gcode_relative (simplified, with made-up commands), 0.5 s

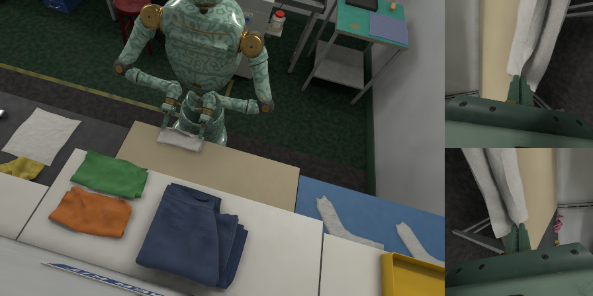R 399 -101 34, 84 1 -54, 54 0 84, 3. L 396 105 33, 83 -1 -56, -56 1 -83, 3. Base. Camera 1035 282 1198, -46 -3 -89, -27 96 10

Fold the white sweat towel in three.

T1 G91 G1 X-4.5 Y-0.1 Z3.7 A0.5 B-0.9 C0.0 S20.5
T2 G91 G1 X-2.8 Y0.9 Z1.8 A-0.5 B-1.7 C0.3 S19.2
